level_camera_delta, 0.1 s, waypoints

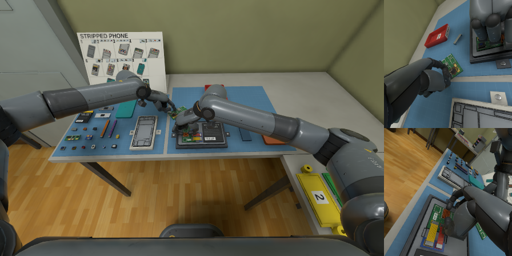R -27 513 375, 1 100 -3, -99 2 15, 8, tips 16 29 108, 25 62 109, 6 45 64, -14 42 57. L -145 513 502, -5 100 -4, -81 -6 -58, 0, tips 35 -77 95, 30 -110 121, 6 -40 65, -13 -38 59. Base. Head 0 52. Camera 1339, 0 78 62, 100 0 0

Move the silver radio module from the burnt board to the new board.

R500502500500501498492t502509496i499491496m500500500r500499500 L500500499500498500500t500500500i500500500m500500501r500500500 B500500500 E500499
